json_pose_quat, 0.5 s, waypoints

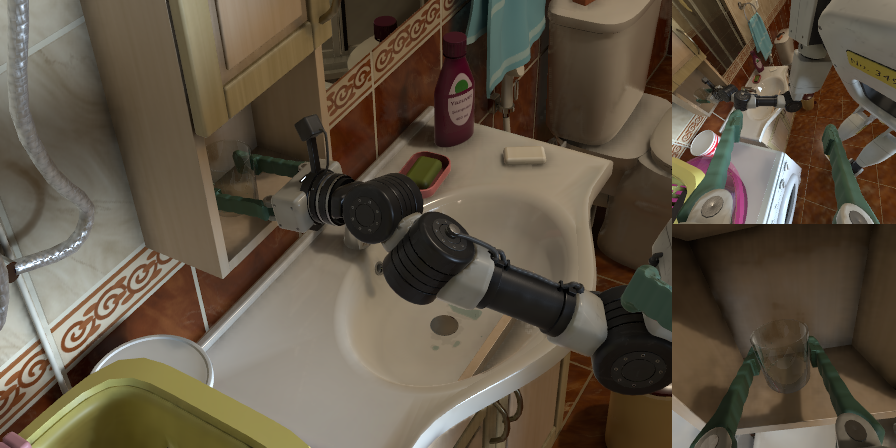R 679 -646 297, 69 -70 -17, -71 -70 0, 68. L 364 -13 544, -26 -78 -57, -76 53 -38, 124. Camera 692 387 1045, -11 -76 -64, -98 21 -8
{"right": {"position": [0.679, -0.646, 0.297], "rotation": [0.247, 0.708, -0.294, 0.593], "gripper": 0.068}, "left": {"position": [0.364, -0.013, 0.544], "rotation": [0.302, 0.332, -0.822, 0.351], "gripper": 0.124}}

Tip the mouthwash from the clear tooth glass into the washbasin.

{"right": {"position": [0.684, -0.653, 0.289], "rotation": [0.248, 0.708, -0.293, 0.593], "gripper": 0.053}, "left": {"position": [0.364, -0.013, 0.543]}}
